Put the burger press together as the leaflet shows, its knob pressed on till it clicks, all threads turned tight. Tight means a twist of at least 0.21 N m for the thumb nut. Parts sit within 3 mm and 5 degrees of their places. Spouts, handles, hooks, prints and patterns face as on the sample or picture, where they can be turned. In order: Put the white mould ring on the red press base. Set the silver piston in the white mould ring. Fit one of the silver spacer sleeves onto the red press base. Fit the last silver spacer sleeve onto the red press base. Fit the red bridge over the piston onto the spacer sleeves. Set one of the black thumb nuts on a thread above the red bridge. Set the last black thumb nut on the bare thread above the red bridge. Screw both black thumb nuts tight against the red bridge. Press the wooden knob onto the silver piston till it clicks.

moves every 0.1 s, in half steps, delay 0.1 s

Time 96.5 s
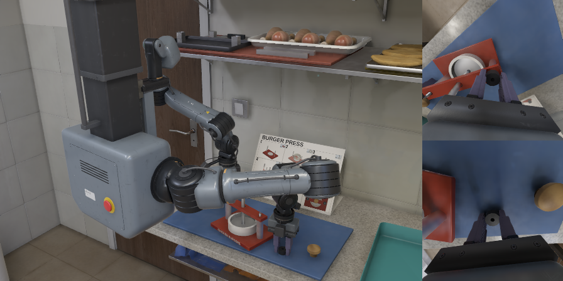C522 R554735566500600500589500455030e566632502 L510707617500600500482500598030e447610647

hold
hold
R500486500
R499468502500498500500
R498442504500496500500
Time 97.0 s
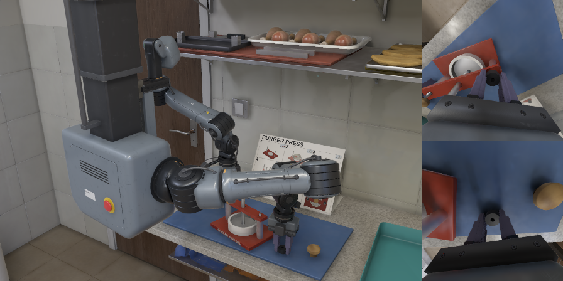C522 R554732566500600500589500455030e565631501 L510707617500600500482500598030e447610647

R494420508500492500500
R484408517500484500500
R473408526499478502500e490442519
R460412537499474502500e485428537
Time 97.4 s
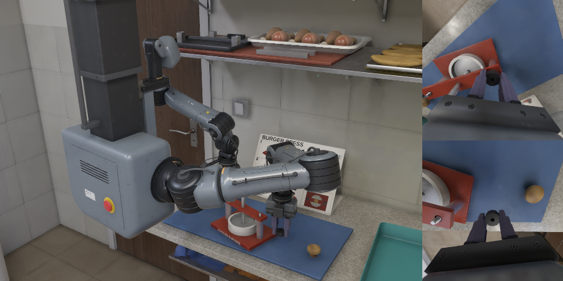C522 R551713570500600500594500465030e564621501 L510707617500600500482500598030e447610647

R453420545500470500500e482430547
R449438550500468500500e478436559
R450452551500466500500e478444559
R461472540500470500500e485466546
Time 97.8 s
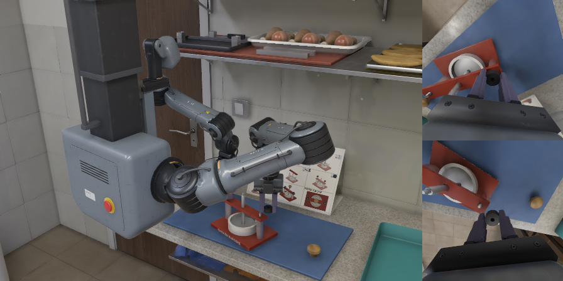C522 R540698581500600500599500489030e559607513 L510707617500600500482500598030e447610647

R475490525499478502500
R487500511499488502500
hold
hold
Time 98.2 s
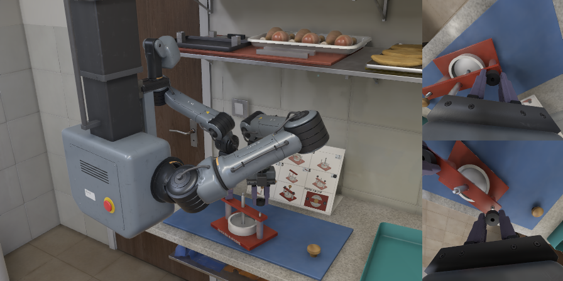C522 R536697584500600500600500500030e558605517 L510707617500600500482500598030e447610647

hold
R500510500
R500522500
R500532500
R500538500
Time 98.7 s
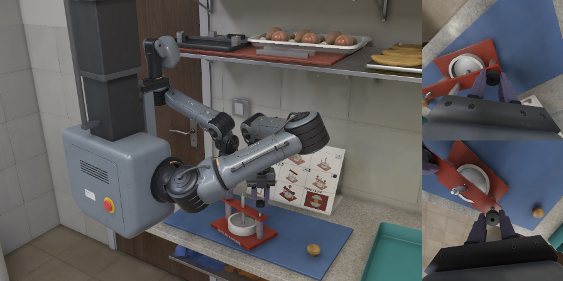C522 R536700584500600500600500500030e559607518 L510707617500600500482500598029e447610647

R500532500
R500522500
R500516500
R500512500
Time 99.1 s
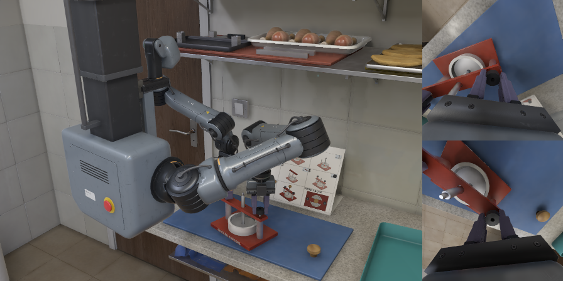C522 R536706584500600500600500500030e560610520 L510707617500600500482500598029e447610647

R500506500
hold
hold
R499502502500546500500e500502500 L500500500500548500500
R499502502500592500500 L500500500500594500500
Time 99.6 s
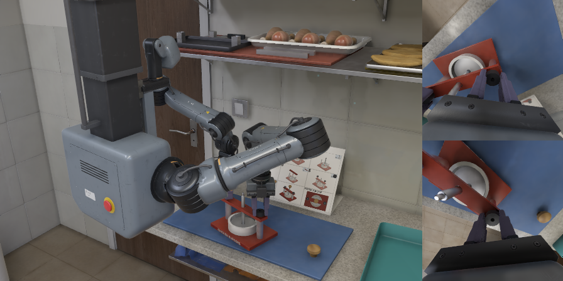C522 R536707584500600500600500495030e560611520 L510707617500600500487500599029e447609646

R500502500502608501500 L500500500500606500500e501470480
R502502501502610501500 L500500500500608500500
R502502501500610500500e503508499 L500500500500610500500
R502502501500610500500 L500500500500610500500e500470475
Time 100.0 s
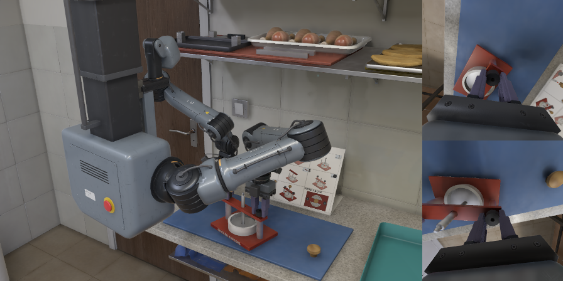C522 R536707584500600500565500424030e561613520 L510707617500600500564500577029e447603642

R502502501500610500500 L500500500500608500500
R502502501500610500500e503508499 L500500500500608500500e501470473
R502502501501610498500e497490501 L500500500500608500500
R502502501500610500500 L500500500500610500500
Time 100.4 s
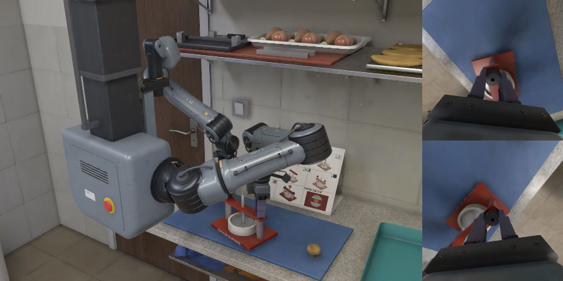C522 R536707584500600500488500401030e561613519 L510707617500600500600500504029e447596635

R502502501500612500500e501504498 L500500500500610500500e501486485
R500502500501612498500 L500500500500608500500e499498497
R501502498500610500500e500504500 L500500500500608500500
R501502498500610500500e497490501 L500500500497610501500e500498500
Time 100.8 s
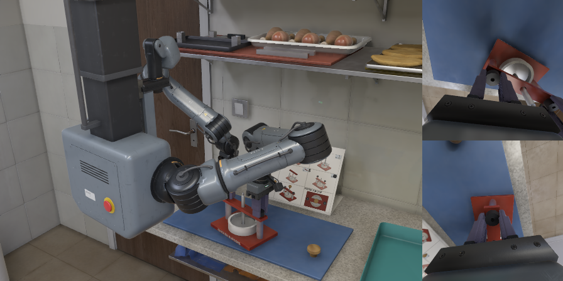C522 R536707584500600500418500443030e562614519 L510707617500600500570500429029e448594632

R501502498500610500500 L500500500499610502500e500506509
R501502498500602500510 L500500500500602500510
R501502498500564500508 L500500500499564502508e499498497
R500502500500518500500 L500500500499516502500
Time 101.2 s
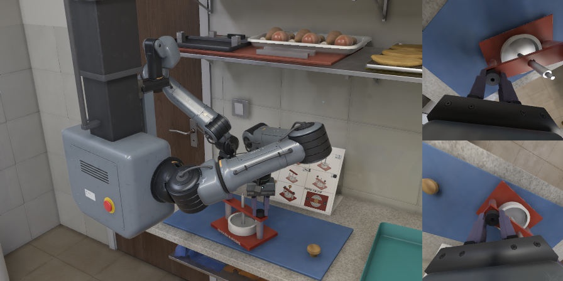C522 R536708584500600500401500516030e562615519 L510708617500600500501500400029e448594633

R500500500500466500500e496490503 L500500500500460500500
R501500498500426500500 L500500500500414500500
R500500500500410500500 L502500501500394500500
R500500500500406500500e495490504 L502500501500390500500e499526524
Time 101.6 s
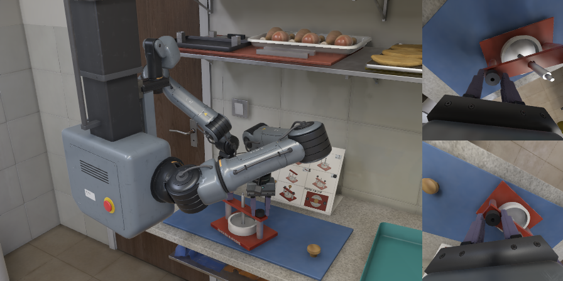C522 R536708584500600500401500484038e561613519 L510708617500600500540500408037e447598638

R500500500500406500500 L500500500500392500500
R498500499500406500500 L498500499500392500500
R498500499500408500500e495488502 L500500500500392500500
R500500500500408500500 L500500500500392500500
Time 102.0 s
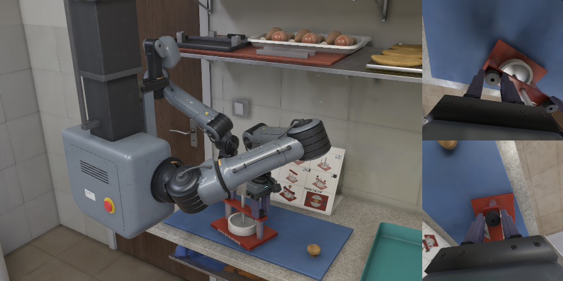C522 R536708584500600500437500422038e560611520 L509707617500600500595500468037e447604643

R502500501500408500500 L500500500500392500500e501524514
R500500500500408500500 L500500500502392501500
R500498500500406500500e495486502 L500500500501392503500
R500500500500406500500 L501500498500390500500
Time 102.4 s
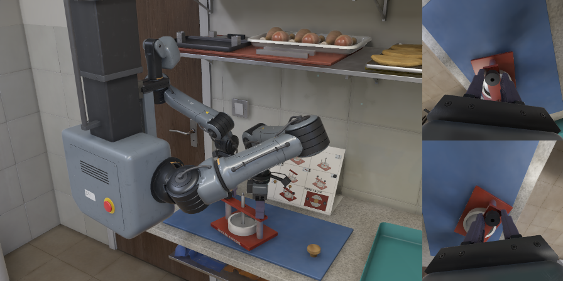C522 R536708584500600500502500400038e559608520 L510707617500600500588500548037e447610647

R500500500500408500500 L500500500500392500500
R500500500502408501500e495488502 L500500500500392500500e500506504
R500500500502406501500e501502498 L500500500500392500500e500498500
R500500500500406500500 L500500500500392500500e500500500
